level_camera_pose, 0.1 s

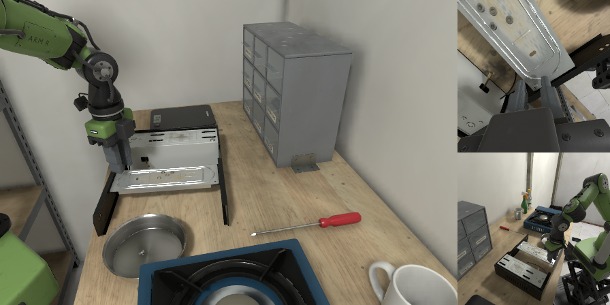R -256 388 573, 0 100 0, -36 0 -93, 22. Camera 1335, -1 54 84, 100 2 0
R436597393500600500464500407022

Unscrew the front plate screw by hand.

R436599393500600500464500407015
